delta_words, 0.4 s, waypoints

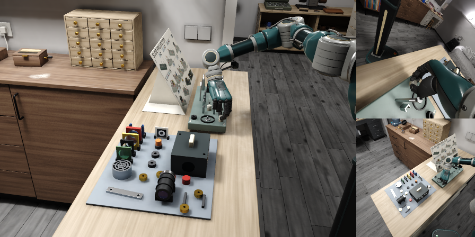R 186 629 1156, -1 100 -1, 37 -1 -93, 7, tips 15 35 124, 24 54 124, 6 60 125, -10 43 56, -22 41 51. Base. Camera 695, 1 49 87, 100 -2 0

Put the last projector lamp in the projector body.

R down 13 tipaway 0 close 7t503527489i498490496m500487494r500500500l501499501 B500500500
